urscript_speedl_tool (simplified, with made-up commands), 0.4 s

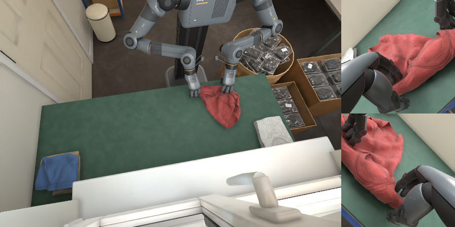R 150 940 540, -2 100 7, 35 7 -93, 41, tips 17 18 124, 26 75 125, 6 75 124, -15 75 121. L 333 941 567, -1 100 7, -1 -7 100, 42, tips 17 -18 124, 26 -75 125, 6 -77 124, -15 -79 120. Base. Camera 974, 1 93 38, 100 -1 0

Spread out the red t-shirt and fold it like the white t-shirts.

right: speedl(in_tool([-0.002, -0.014, -0.041, 0.00, 0.00, -0.02]), a=5)
right: rq_move(147)
right: set_thumb([0.000, 0.000, 0.000])
right: set_index([0.000, 0.000, 0.000])
right: set_middle([0.000, 0.000, 0.000])
right: set_ring([0.000, 0.000, 0.000])
left: speedl(in_tool([-0.004, 0.016, -0.041, 0.00, 0.00, 0.02]), a=5)
left: rq_move(147)
left: set_thumb([0.000, 0.000, 0.000])
left: set_index([0.000, 0.000, 0.000])
left: set_middle([0.000, 0.000, 0.003])
left: set_ring([0.001, 0.003, -0.001])
set_base([0.000, 0.000, 0.000])
